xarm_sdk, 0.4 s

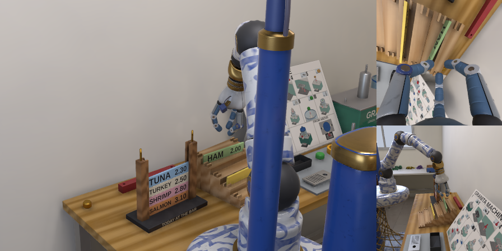R 539 -289 187, 23 2 -97, 97 -4 23, 25, tips 0 -21 146, 18 10 146, -18 10 146. Base. Camera -671 797 865, 73 -56 -38, -61 -79 1
arm.set_servo_cartesian([539.4, -288.8, 187.1, 166.8, -1.7, 88.1])
arm.set_gripper_position(151)
arm.move_thumb(0.0, -20.7, 146.2)
arm.move_index(17.6, 10.2, 146.4)
arm.move_middle(-18.2, 10.5, 146.5)
base.move(0.0, 0.0, 0.0)

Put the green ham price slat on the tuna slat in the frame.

arm.set_servo_cartesian([541.0, -294.1, 147.6, 166.0, 0.0, 93.3])
arm.set_gripper_position(153)
arm.move_thumb(0.0, -21.1, 146.1)
arm.move_index(17.8, 10.3, 146.2)
arm.move_middle(-18.3, 10.2, 146.9)
